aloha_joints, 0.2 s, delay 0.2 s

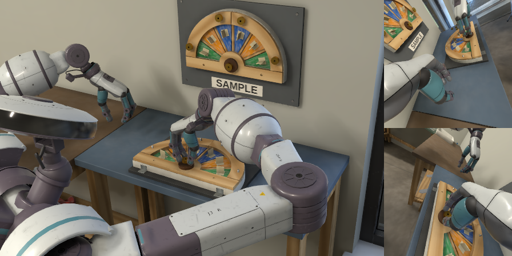R joints 132 21 -88 99 109 -57 -22, 651 187 920, 0 2 -100, -11 99 2, 17, tips 21 39 153, 33 76 155, 9 76 154. L joints 146 94 -97 108 110 -70 -29, 601 524 949, 1 1 -100, -74 68 0, 32, tips 22 -32 154, 34 -84 155, 9 -84 155. Torso joints 268. Camera -110 -924 1755, 51 72 -48, 80 -60 -5
[2.556, 1.644, -1.687, 1.892, 1.920, -1.218, -0.514, 0.27, 0.022, -0.032, 0.154, 0.034, -0.084, 0.155, 0.009, -0.084, 0.155, 2.295, 0.373, -1.537, 1.729, 1.894, -0.999, -0.386, 0.14, 0.021, 0.039, 0.153, 0.033, 0.076, 0.155, 0.009, 0.076, 0.154, 0.268]

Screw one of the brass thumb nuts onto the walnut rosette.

[2.555, 1.642, -1.688, 1.890, 1.920, -1.217, -0.514, 0.27, 0.022, -0.032, 0.154, 0.034, -0.084, 0.155, 0.009, -0.084, 0.155, 2.373, 0.403, -1.630, 1.835, 1.681, -0.866, 0.064, 0.02, 0.021, 0.040, 0.152, 0.033, 0.075, 0.154, 0.009, 0.076, 0.154, 0.268]
